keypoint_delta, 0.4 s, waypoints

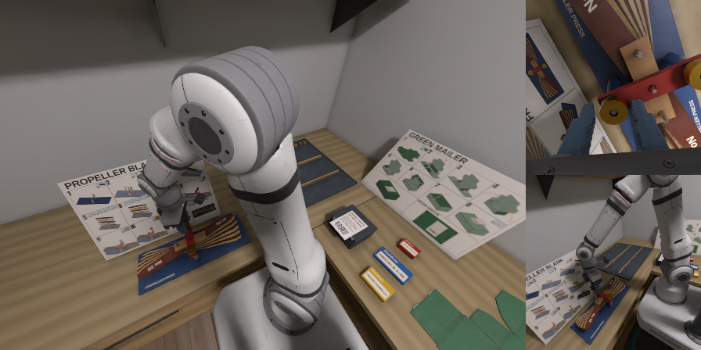R -268 550 302, -1 100 0, 12 0 -99, 38. Base. Camera 660, 0 71 70, 100 0 0

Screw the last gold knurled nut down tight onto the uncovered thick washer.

R519415489498500500499500500 B501500500
